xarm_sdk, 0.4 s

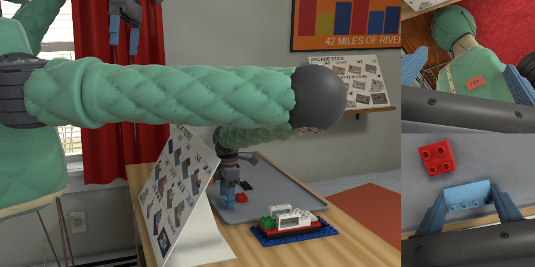R 628 -203 824, 0 0 -100, -37 -93 0, 62. L 364 -91 1310, -21 -15 -97, -72 -65 26, 110. Base. Camera -42 -1020 1336, 55 79 -27, 82 -58 -2
right.set_servo_cartesian([628.1, -203.4, 824.3, -179.9, 0.1, -21.6])
right.set_gripper_position(482)
left.set_servo_cartesian([363.7, -90.6, 1310.4, 165.1, 1.7, -48.3])
left.set_gripper_position(850)
base.move(0.0, 0.0, 0.0)

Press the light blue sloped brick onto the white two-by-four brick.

right.set_servo_cartesian([628.8, -203.1, 833.1, -180.0, 0.1, -21.6])
right.set_gripper_position(405)
left.set_servo_cartesian([364.0, -90.5, 1310.2, 165.1, 1.7, -48.3])
